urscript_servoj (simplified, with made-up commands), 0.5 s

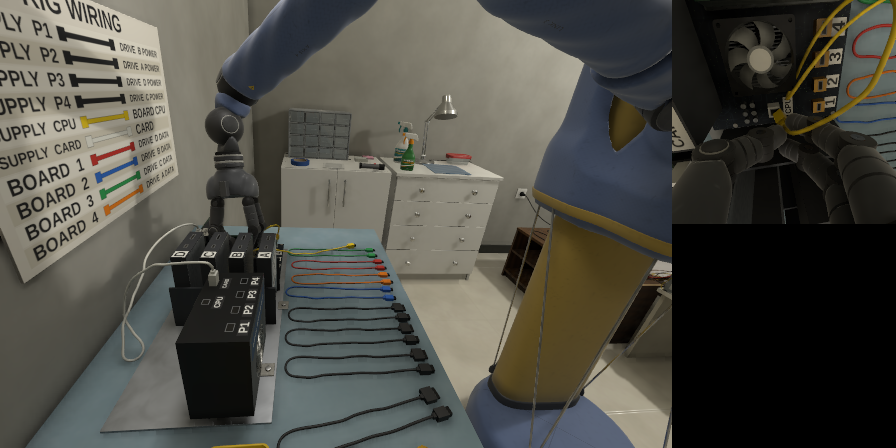R joints 146 69 77 75 71 26 39, 17 -1054 890, 24 11 -96, 9 99 14, 0, tips 0 -8 176, 15 11 178, -15 5 177. Torso joints 684. Base. Camera 622 -898 1231, -91 9 -41, 6 100 7
servoj([2.5515, 1.1972, 1.3353, 1.3010, 1.2460, 0.4486, 0.6883])
rq_move(255)
set_thumb([0.000, -0.008, 0.176])
set_index([0.015, 0.011, 0.178])
set_middle([-0.015, 0.005, 0.177])
set_torso([0.684])
set_base([0.000, 0.000, 0.0000])

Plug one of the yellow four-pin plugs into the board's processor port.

servoj([2.6437, 1.1986, 1.2819, 1.3376, 1.2217, 0.3634, 0.9865])
set_thumb([0.000, -0.006, 0.175])
set_index([0.015, 0.008, 0.177])
set_middle([-0.015, 0.003, 0.177])
set_base([0.000, 0.000, -0.0006])
